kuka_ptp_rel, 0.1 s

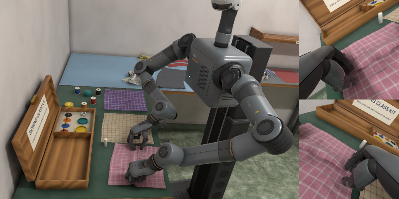R joints 45 31 -94 117 3 -88 123, 397 55 817, 4 20 -98, 97 -23 0, 19, tips 17 28 124, 25 65 125, 6 63 123, -13 40 67. L joints 26 87 -74 122 15 -20 78, 446 246 816, -7 -19 -98, -96 26 2, 17, tips 16 -29 123, 25 -65 124, 6 -60 122, -13 -40 67. Torso joints 684. Camera 715 983 1625, -31 -82 -48, -95 29 12

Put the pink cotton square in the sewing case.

R: PTP_REL {A1 -0.01, A2 -0.01, A3 -0.02, A4 0.04, A5 -0.03, A6 -0.05, A7 0.02}
R: GRIP(11.4)
R: SET_thumb({thumb_x 0.1, thumb_y 2.3, thumb_z -0.1})
R: SET_index({index_x -1.0, index_y -2.0, index_z 0.0})
R: SET_middle({middle_x 0.0, middle_y -3.7, middle_z 0.1})
L: PTP_REL {A1 -0.06, A2 0.28, A3 0.08, A4 0.28, A5 -0.03, A6 0.00, A7 0.08}
L: GRIP(13.0)
L: SET_thumb({thumb_x 0.0, thumb_y -1.9, thumb_z 0.0})
L: SET_index({index_x 0.0, index_y 2.0, index_z 0.0})
L: SET_middle({middle_x 0.0, middle_y 4.6, middle_z -0.7})
